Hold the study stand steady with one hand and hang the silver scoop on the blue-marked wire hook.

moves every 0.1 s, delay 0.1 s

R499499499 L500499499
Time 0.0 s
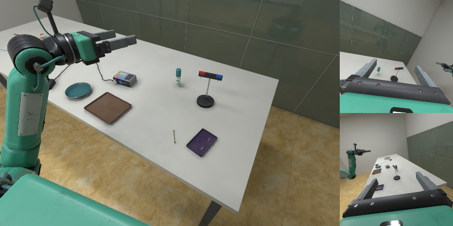C547 R622570329429508570570501572110e627625229 L466551369577508563563482425110e384624304

R497500499499501500500 L501500500500501501500
R494502500498502500494 L503501501500502502496
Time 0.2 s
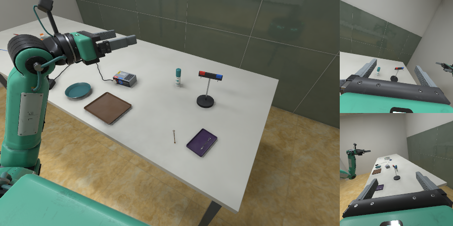C547 R622570329429508570570501571110e627625229 L466551369577508563563482425110e384624304

R487506501496505500500 L508504502500503503500
R479510503493508499495 L513506505500505505495
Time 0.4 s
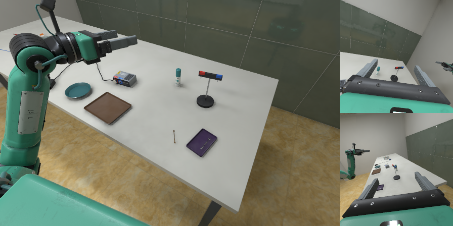C547 R620571329430509571572502570104e627626228 L467552369578510562562483424106e383624305

R472513504491510499500 L518509508500508508500
R468515504489512500494e497506487 L523511510500510511495
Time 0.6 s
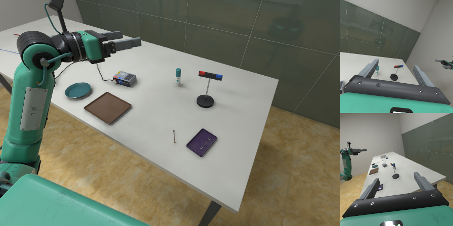C547 R615573330436514575576506564099e626627225 L471553371580513558559486421101e383622307

R466516504488513500500e498505490 L525512510500511511500
R465517504487514499494e499502494 L526512510500511511496
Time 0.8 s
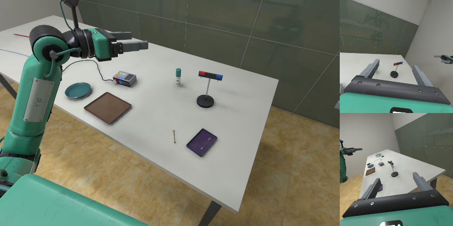C547 R608577332443521579582511556093e625628222 L476556374583520551554491416096e383618311

R465518504487514499500e499501499 L526513511500511511500
R465517503488513499495e497501506 L526513511500511512495
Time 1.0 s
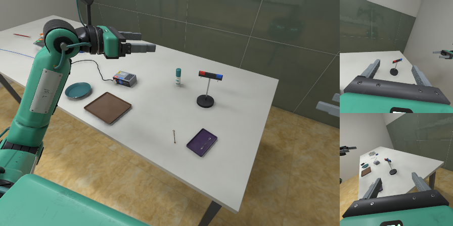C547 R600581333452529583588516545087e625629221 L482559376585527544547495412092e385615316

R466517503488513499500e494503514 L525513511500511512500
R466517503488513499494 L525512511500511511495
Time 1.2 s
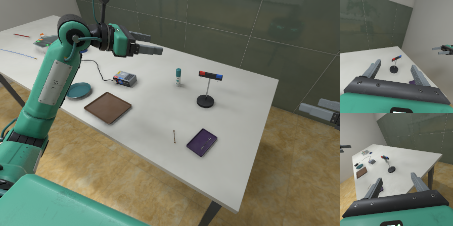C547 R593585334460537584592519535082e625629222 L488562379586535537540499408087e388611321

R465518503487513500500 L525512511500511511500
R466517502487514500494 L525512510500511512495
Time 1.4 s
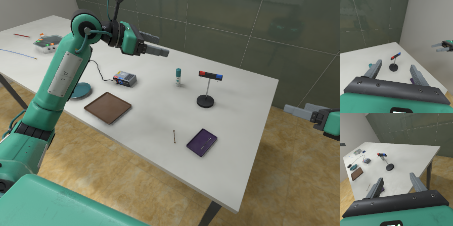C547 R585589335469545584595521524076e623630226 L493565381586542529532502405082e392608326

R466517502488514499500 L525512510500511512500
R466516502488513499495 L524512510500511511495
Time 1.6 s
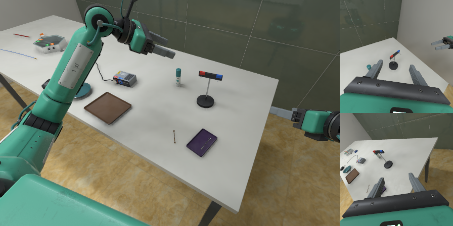C547 R578593336478553582597523511070e620631232 L499568384584550522523504403077e397605331

R466516501487513499500 L524512511500510511500
R465517501487514499494e481495540 L524512512500510512495
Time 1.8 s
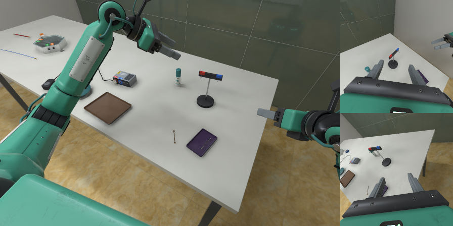C547 R570596336486560579597523499065e616632240 L504571386581557515514506401072e403602336

R465517501488514500500e489486539 L524512511500511512500
R466516501488513500494e492480539 L524512511500511512495
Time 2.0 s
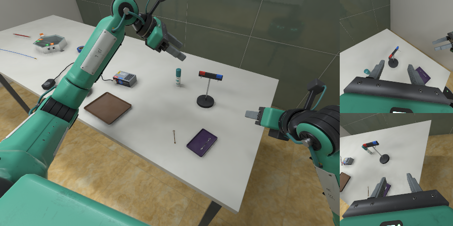C547 R563600337495567574597522487059e611631249 L510574389576564508505506400067e409598340

R466516500487513499500e489478541 L524512511501511511500
R466516500487513499495e485478540 L523511511501511511495
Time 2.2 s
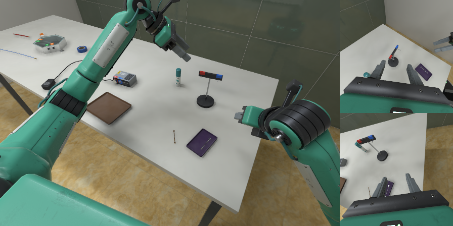C547 R555604337502574567595520475053e610627257 L515577391571570502496506400062e416595344

R465516500487513500500e483477540 L523512511500510512500
R464515499487513500494e490465541 L523511511500510512496
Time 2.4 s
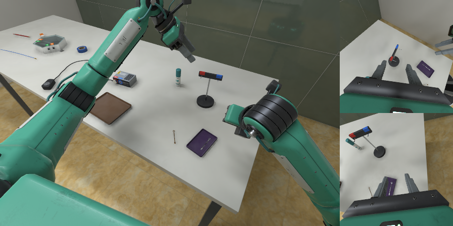C547 R548608338509580559592516464048e607622266 L520580394565576496487506401057e423591347

R465515499488513500500e496452542 L522512510501510511500
R468516499488513500497e494451538 L520512509501509510497
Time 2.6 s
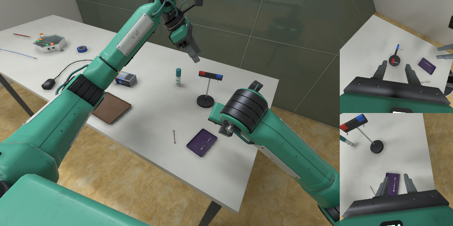C547 R540611338515585551588512453042e604615275 L525583396557581491478504402053e431586349

R475517499489512500500e489466528 L518514506500508509500
R482518501490510500500e487482518 L515515502500507507500
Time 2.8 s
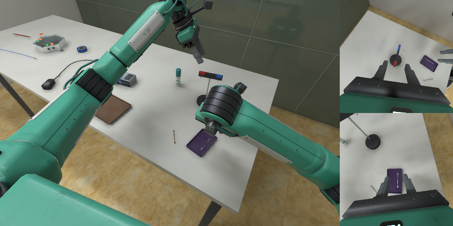C547 R533615338521589541582507444039e603604284 L529586398550585487471502404050e438582350

R490519501492508501500e492490510 L511515499501505505500
R497518502495506501497e500492504 L508513497501503504500
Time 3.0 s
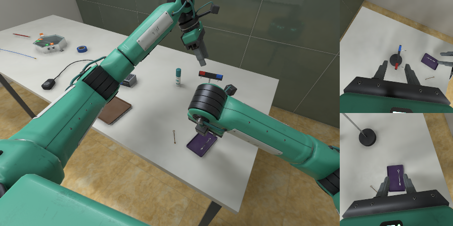C547 R530620338524591534578503438039e600599288 L532590399546588484466501406050e444580351

R502514501497503500500e504491502 L505509497500502503500
R503509501498502500500e505492501 L503506497
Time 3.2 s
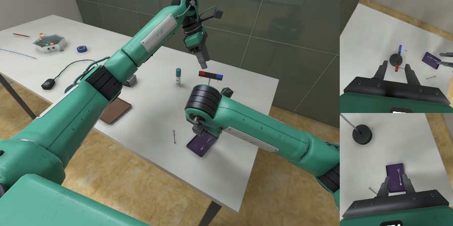C547 R530624339525592530575501434036e599598289 L534593398543589484464500407050e446580351

R502504500e503494501 L501502498
R500501499 L500500499501500500500
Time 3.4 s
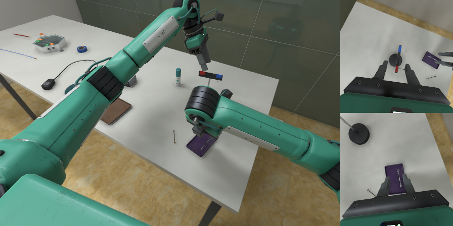C547 R530625340525593528575500433036e600596290 L534594398542589483464500407050e447580350

hold
hold
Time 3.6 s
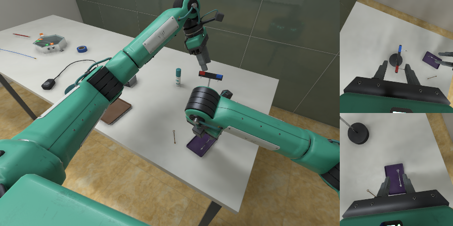C547 R530626339525593528575500434036e601595290 L534594398542589484464500407050e447580350

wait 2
L500499498
R500498498 L500498497
hold
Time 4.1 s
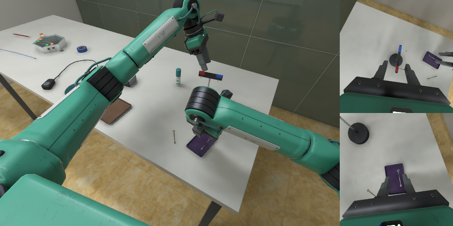C547 R530626339525593528575500434036e600595290 L534594398542589484464500407050e447580350

hold
R501500499500500500489 L501499498500500500491
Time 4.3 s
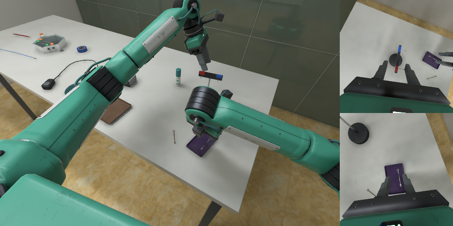C547 R530625339525593528575500434036e600595290 L534594398542589484464500407050e447580350

R502504498e504498499 L503502496
R502510497499499500483e507496498 L506507494500500500488
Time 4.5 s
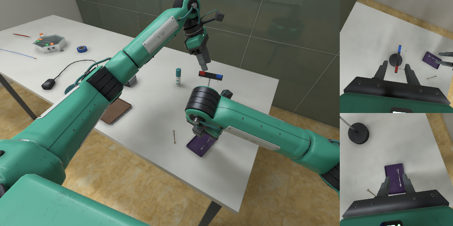C547 R530625339525593528575500434028e601595290 L534594398542589484464500407041e447580350

R502516496e509494498 L509512492
R502521496500499501500e509493498 L510515491500500500492
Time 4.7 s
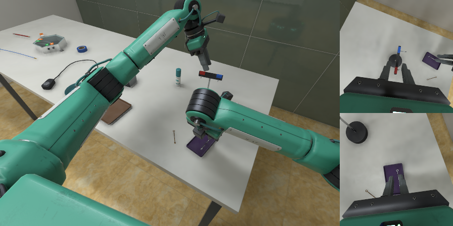C547 R531628339525593528575500434011e602594289 L536595397542589484464500407029e447581350

R502519497e508494498 L509515493
R501514498e505495499 L507513495500500500497
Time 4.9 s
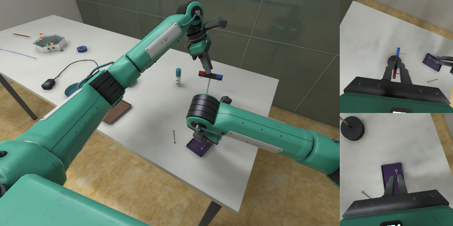C547 R531632338524593528576500435011e604593289 L538599395542589484464500407021e448583350

R500508499e502494501 L505510497
R500504499e502493502 L503506498
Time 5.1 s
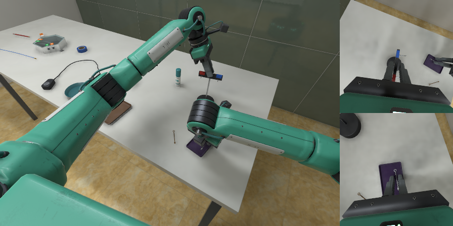C547 R531636338524593528576500435011e605591289 L539602394542589484464500407018e448585349

R500501499
hold
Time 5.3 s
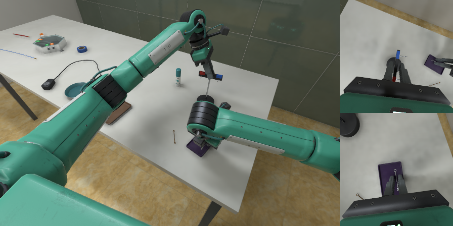C547 R531637338524593528576500435011e605590289 L540604394542589484464500407018e449586349

hold
R500499499500500500489 L500499499500500500482
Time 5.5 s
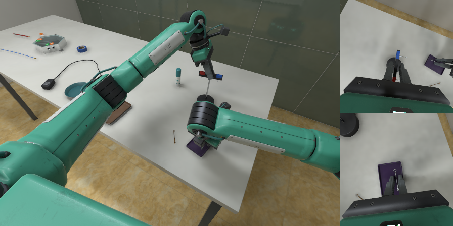C547 R531637338524593528576500435011e605589289 L540604394542589484464500407018e449586349

hold
hold
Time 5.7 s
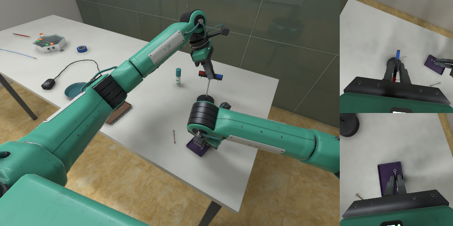C547 R531637338524593528576500435002e605589289 L540604394542589484464500407010e449586349

L500499498
R500497499
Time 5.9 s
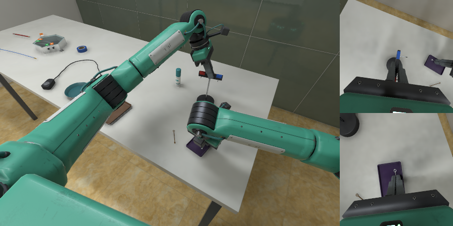C547 R531637338524593528576500435001e605589289 L540604394542589483464500407008e449586349

R500493499e501490503
R500485499e502478506
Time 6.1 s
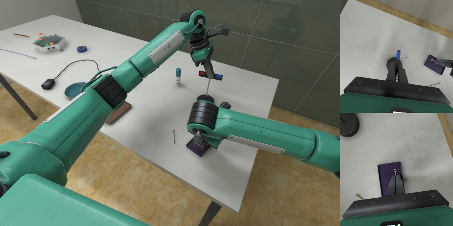C547 R531636338524593528576500435001e605589289 L540604394542589483464500407008e449586349

R500476499e503475506
R500473499e503477505
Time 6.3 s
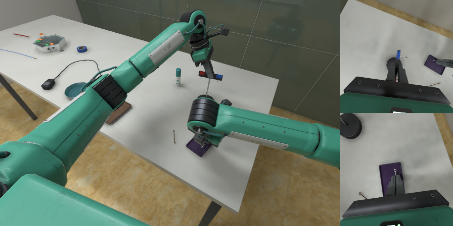C547 R531633338524593528576500435001e606585291 L540604394542589483464500407008e449586349

R499477498e503475505
R499486498e501480504
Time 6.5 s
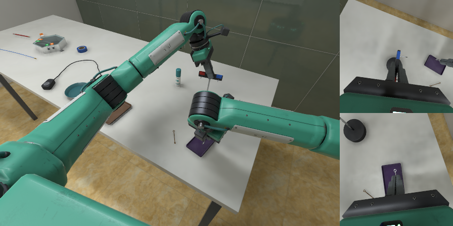C547 R531627338524593528576500435001e606580292 L540604394542589484464500407008e449586349

R500494499e500490502
hold
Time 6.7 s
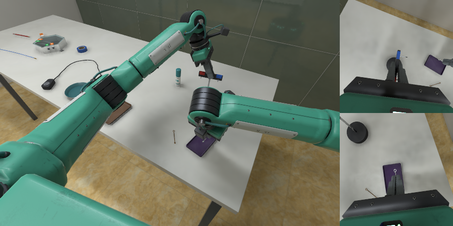C547 R531625338524593528576500435001e606575293 L540604394542589484464500407008e449586349

hold
hold
R500498500502499499500
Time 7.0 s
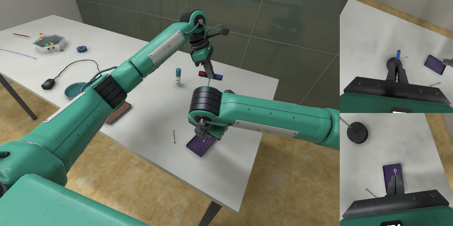C547 R531625338524593528576500435001e606574293 L540604394542589483464500407008e449586349

R501496502503499498500
R502494504506498497500
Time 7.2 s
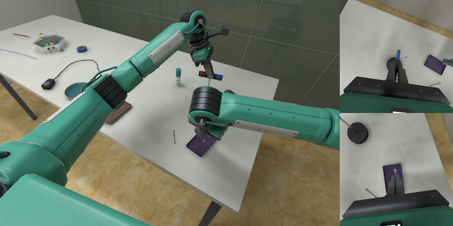C547 R531625338524593529576500435001e606574293 L540604394542589484464500407008e449586349

R503492507509498495500
R503490509512497493500
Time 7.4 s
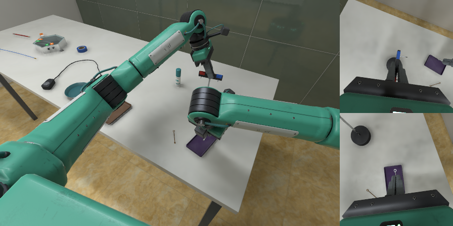C547 R532623339526591533577501436001e606572293 L540604394542589484464500407008e449586349

R503487511515496491500
R504486512516496490500e495481505
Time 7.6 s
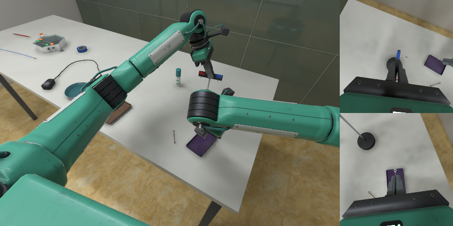C547 R532621341530586541578502438001e606570294 L540604394542589484464500407008e449586349

R504486512516496491500e493469506
R503486513516496491500e492466506
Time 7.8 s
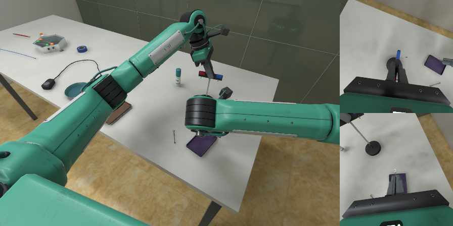C547 R533619344535578552581504441001e604566295 L540604394542589484464500407008e449586349

R503485513517496491500e488463506
R503486513517496491500e484460506
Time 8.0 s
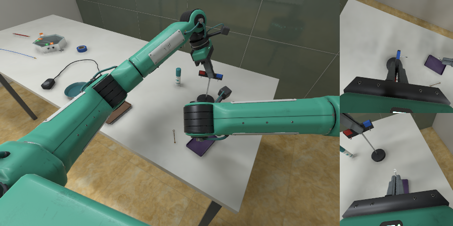C547 R534615347538569562583505444001e603558297 L540603394542589484464500407008e449586349

R503487513516496490500e481466506
R503489514516496490500e481470505
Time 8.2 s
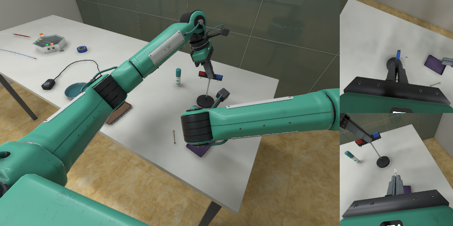C547 R535613350540557572585506447001e599550298 L540604394542589483464500407008e449586349

R504490516516496491500e479479505
R504491516516496491500e485488504
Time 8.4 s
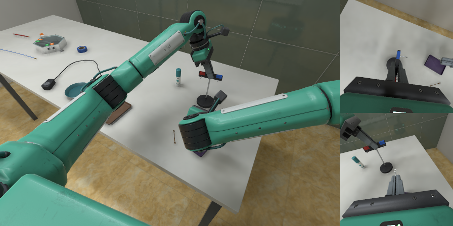C547 R535611354542545579587506451001e595543299 L540604394542589484464500407008e449586349

R503491516516496491500
R503491516516496491500e483496505
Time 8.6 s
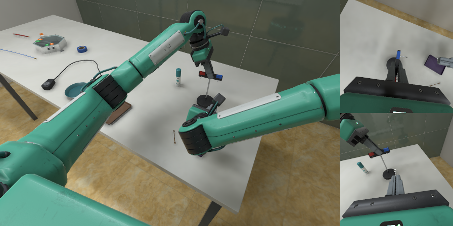C547 R536609358542532585589505454001e591540300 L540604394542589483464500407008e449586349

R503491516516496491500e480491505
R504493517514496491500e474489505
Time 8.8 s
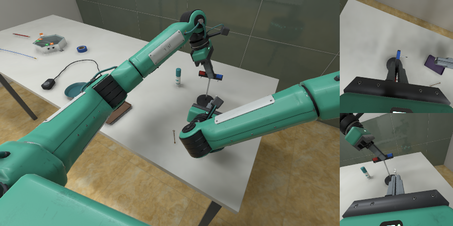C547 R537607361541519589591504458001e587539301 L540604394542589483464500407008e449586349

R505495519513497492500e467485505
R506496521510498494500e468487504
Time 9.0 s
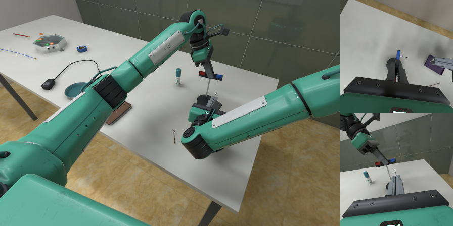C547 R538606365539506592592502461001e582537303 L540604394542589484464500407008e449586349

R507498521507498496500e473493503
R508499519505499498500e483497502
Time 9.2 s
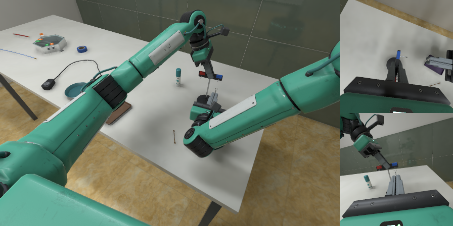C547 R539605370537497593593501463001e574533303 L540604394542589483464500407008e449586349

R506499515e492500501
R504500509e497502501
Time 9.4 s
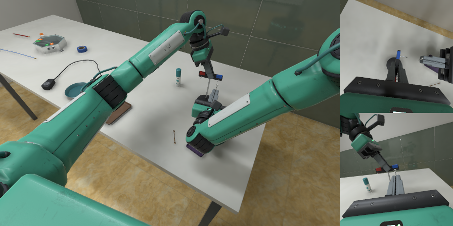C547 R541605375536492593593500464001e570532304 L540604394542589483464500407008e449586349

R502500503500500500500e498503501
R501499500
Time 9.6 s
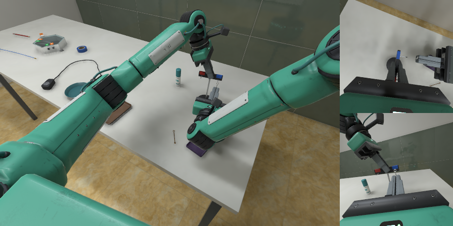C547 R542605377536492593593500464001e569532304 L540604394542589483464500407008e449586349

hold
hold
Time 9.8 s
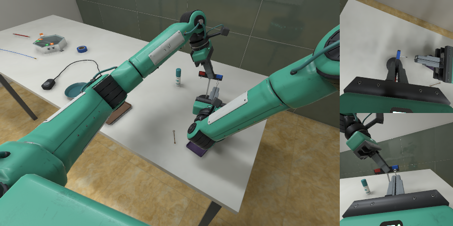C547 R542605378536491593593500464001e569532304 L540604394542589483464500407008e449586349

hold
R501500501
R502500503
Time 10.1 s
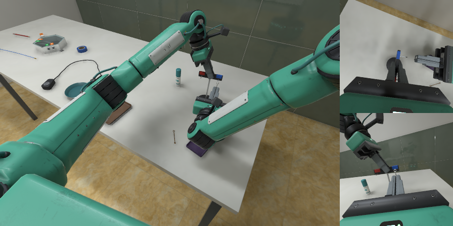C547 R542605378536492593593500464001e569532304 L540604394542589483464500407008e449586349

R502501507
R502501509e497503501
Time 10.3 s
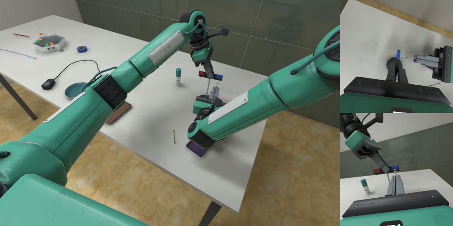C547 R542606379536492593593500464001e569533304 L540604394542589483464500407008e449586349

R502501507
R502500503
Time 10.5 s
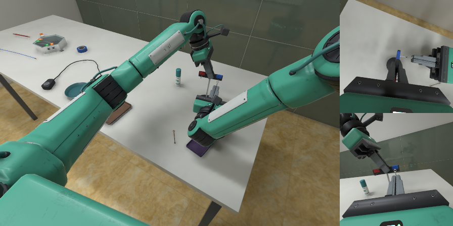C547 R542606381536492593593500464001e568533304 L540604394542589483464500407008e449586349

R502500501
hold
